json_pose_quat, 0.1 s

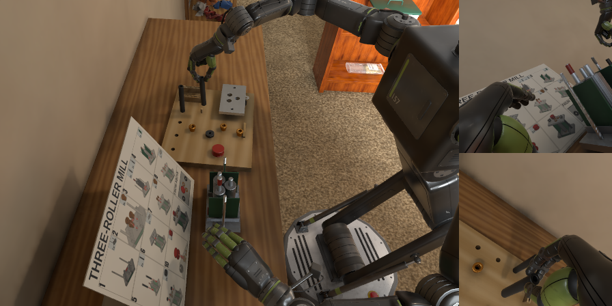R 577 -347 189, 0 0 -100, 97 -25 0, 8, tips 15 36 123, 24 59 125, 6 60 125, -10 42 57, -22 42 51. L 581 205 107, 44 -67 -60, -42 44 -80, 96, tips 15 12 123, 21 -106 124, 4 -106 125, -13 -107 122, -28 -104 102. Base. Camera 668 555 839, -14 -65 -74, -99 16 5
{"right": {"position": [0.577, -0.347, 0.189], "rotation": [0.002, 0.791, 0.612, 0.001], "gripper": 0.008, "thumb": [0.015, 0.036, 0.123], "index": [0.024, 0.059, 0.125], "middle": [0.006, 0.060, 0.125], "ring": [-0.010, 0.042, 0.057], "little": [-0.022, 0.042, 0.051]}, "left": {"position": [0.581, 0.205, 0.107], "rotation": [0.104, -0.302, 0.841, -0.437], "gripper": 0.096, "thumb": [0.015, 0.012, 0.123], "index": [0.021, -0.106, 0.124], "middle": [0.004, -0.106, 0.125], "ring": [-0.013, -0.107, 0.122], "little": [-0.028, -0.104, 0.102]}, "base": [0.000, 0.000, 0.000]}

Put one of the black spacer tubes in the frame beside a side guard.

{"right": {"position": [0.573, -0.301, 0.216], "rotation": [0.001, 0.794, 0.608, 0.000], "gripper": 0.000, "thumb": [0.017, 0.056, 0.115], "index": [0.021, 0.049, 0.122], "middle": [0.006, 0.048, 0.119], "ring": [-0.010, 0.044, 0.056], "little": [-0.021, 0.041, 0.051]}, "left": {"rotation": [0.103, -0.302, 0.841, -0.437]}}
